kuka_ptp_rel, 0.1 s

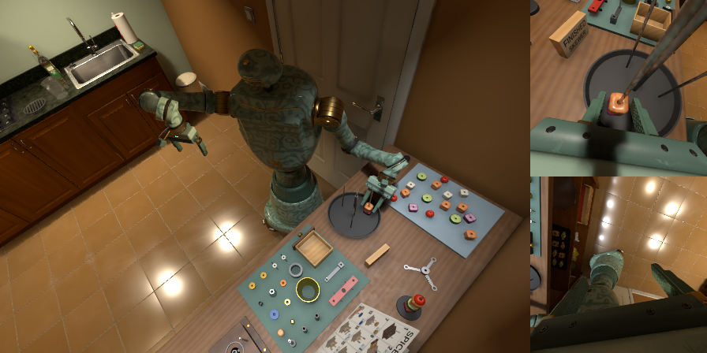R joints 136 53 -93 113 -106 134 -166, 365 -240 1241, 0 0 -100, 0 -100 0, 110. L joints -15 11 62 125 113 -123 -12, 273 456 916, 64 -30 -71, -43 -90 0, 44. Torso joints 345. Base. Camera 885 408 1980, -50 -34 -80, -33 93 -19

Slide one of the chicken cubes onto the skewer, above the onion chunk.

R: PTP_REL {A1 -0.01, A2 -0.06, A3 0.02, A4 -0.01, A5 0.01, A6 0.00, A7 0.05}
L: PTP_REL {A1 0.01, A2 0.02, A3 0.01, A4 -0.06, A5 0.01, A6 0.00, A7 -0.03}
